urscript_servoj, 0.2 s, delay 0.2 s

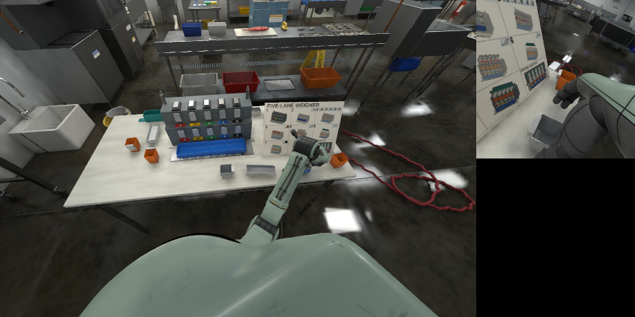R joints 71 26 102 -16 -91 44, 261 -621 103, 23 -11 -97, -43 -90 0, 96, tips 19 -1 149, 31 113 150, 8 116 150, -13 49 80. Torso joints 534. Base. Head -38 52. Camera 89 -47 747, 48 -38 -79, -62 -79 0
servoj([1.2399, 0.4507, 1.7871, -0.2779, -1.5964, 0.7663])
rq_move(42)
set_thumb([0.019, -0.001, 0.149])
set_index([0.031, 0.113, 0.150])
set_middle([0.008, 0.116, 0.150])
set_ring([-0.013, 0.049, 0.080])
set_torso([0.534])
set_base([0.000, 0.000, 0.0000])
set_head([-0.6673, 0.9057])

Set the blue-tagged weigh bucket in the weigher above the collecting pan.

servoj([1.2418, 0.4267, 1.7604, -0.2768, -1.5467, 0.7791])
rq_move(73)
set_thumb([0.019, 0.007, 0.149])
set_index([0.031, 0.106, 0.150])
set_middle([0.008, 0.108, 0.150])
